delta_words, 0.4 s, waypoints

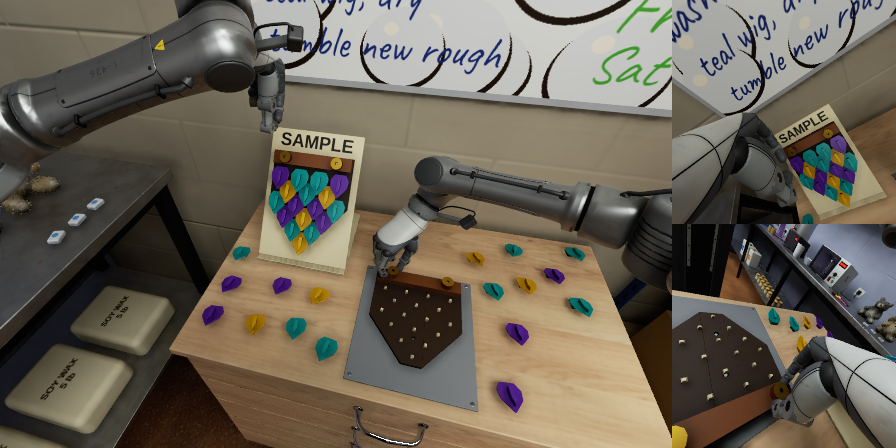R 129 589 464, 2 100 -1, -91 2 -42, 10, tips 16 33 134, 16 71 135, 7 47 79, -11 44 70. L -105 270 527, 0 100 0, -9 0 -100, 5, tips 17 -35 122, 19 -66 124, 7 -47 80, -11 -44 71. Base. Camera 632, 0 69 72, 100 0 0

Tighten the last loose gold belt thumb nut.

R right 1 down 1 cw 45 close 10t501511497i501491498m500500497r500500497 L right 0 close 1t500500500i500500500m500500500r500500500 B500500500
